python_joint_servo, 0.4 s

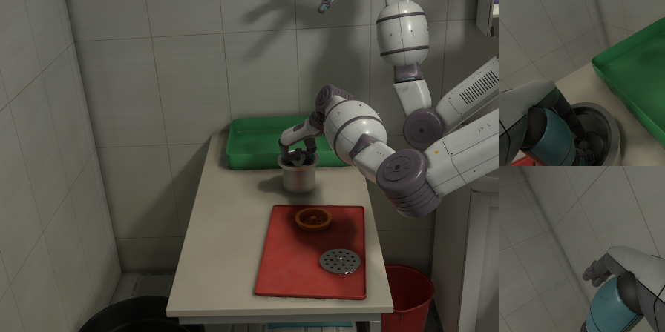R joints 52 -2 25 126 14 -90 40, 703 -336 536, 74 52 -42, 66 -70 28, 119, tips 21 -14 152, 30 130 154, 6 130 155. L joints 67 10 -73 85 24 -79 76, 728 -177 73, -1 -13 -99, -100 -7 2, 7, tips 22 -39 153, 23 -78 155, 9 -54 87. Torso joints 555. Camera 479 1486 947, 21 -86 -46, -98 -20 -7
right.servo_j([0.906, -0.030, 0.444, 2.206, 0.245, -1.576, 0.694])
right.gripper.move(0.119)
right.move_thumb(0.021, -0.014, 0.152)
right.move_index(0.030, 0.130, 0.154)
right.move_middle(0.006, 0.130, 0.155)
left.servo_j([1.172, 0.180, -1.277, 1.485, 0.426, -1.374, 1.328])
left.gripper.move(0.007)
left.move_thumb(0.022, -0.039, 0.153)
left.move_index(0.023, -0.078, 0.155)
left.move_middle(0.009, -0.054, 0.087)
torso.move(0.555)

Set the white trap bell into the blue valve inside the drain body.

right.servo_j([0.907, -0.030, 0.444, 2.205, 0.245, -1.575, 0.694])
left.servo_j([1.174, 0.180, -1.275, 1.484, 0.429, -1.376, 1.325])
left.move_middle(0.008, -0.054, 0.095)
